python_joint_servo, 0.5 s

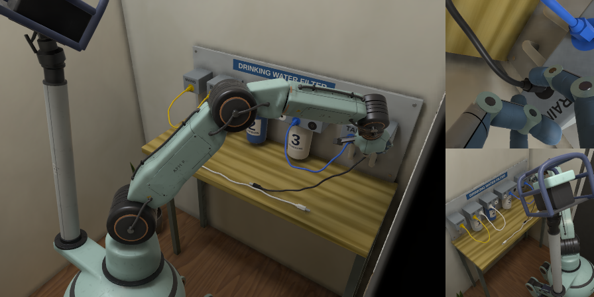R joints 48 30 66 42 55 -64, 547 -426 196, 59 -1 -81, 81 1 59, 30, tips 0 28 102, 18 9 146, -19 9 146. Torso joints 114. Base. Camera -407 -548 821, 66 47 -58, 57 -82 -1
arm.servo_j([0.843, 0.521, 1.155, 0.734, 0.962, -1.121])
arm.gripper.move(0.030)
arm.move_thumb(0.000, 0.028, 0.102)
arm.move_index(0.018, 0.009, 0.146)
arm.move_middle(-0.019, 0.009, 0.146)
torso.move(0.114)
base.move(0.000, 0.000, 0.000)

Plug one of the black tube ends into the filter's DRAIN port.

arm.servo_j([0.849, 0.510, 1.182, 0.752, 0.952, -1.145])
arm.gripper.move(0.029)
arm.move_index(0.017, 0.009, 0.146)
arm.move_middle(-0.017, 0.009, 0.146)
